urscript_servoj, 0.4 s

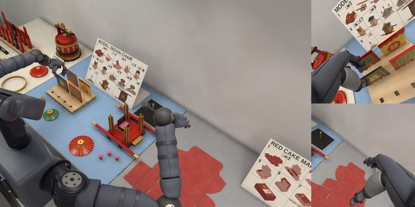R joints 74 59 -45 111 66 -95 40, 540 -300 372, 0 0 -100, 100 0 0, 96, tips 15 -12 123, 21 106 124, 4 106 125, -13 107 122, -28 104 102. L joints 68 75 -79 70 94 -42 -9, 571 569 145, -1 0 -100, -100 1 1, 22, tips 15 -29 125, 24 -65 126, 6 -66 125, -10 -40 66, -21 -39 60. Torso joints 741. Camera -124 -688 1353, 55 41 -73, 64 -77 6
servoj([1.2873, 1.0307, -0.7888, 1.9312, 1.1482, -1.6555, 0.7027]) # right
rq_move(0) # right
set_thumb([0.015, -0.012, 0.123]) # right
set_index([0.021, 0.106, 0.124]) # right
set_middle([0.004, 0.106, 0.125]) # right
set_ring([-0.013, 0.107, 0.122]) # right
set_little([-0.028, 0.104, 0.102]) # right
servoj([1.1859, 1.3089, -1.3851, 1.2245, 1.6406, -0.7274, -0.1551]) # left
rq_move(198) # left
set_thumb([0.015, -0.029, 0.125]) # left
set_index([0.024, -0.065, 0.126]) # left
set_middle([0.006, -0.066, 0.125]) # left
set_ring([-0.010, -0.040, 0.066]) # left
set_little([-0.021, -0.039, 0.060]) # left
set_torso([0.741])

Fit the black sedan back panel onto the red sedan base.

servoj([1.1371, 1.2875, -1.3918, 1.1995, 1.6492, -0.6694, -0.1720]) # left
rq_move(237) # left
set_thumb([0.015, -0.036, 0.124]) # left
set_index([0.024, -0.056, 0.126]) # left
set_middle([0.006, -0.058, 0.125]) # left
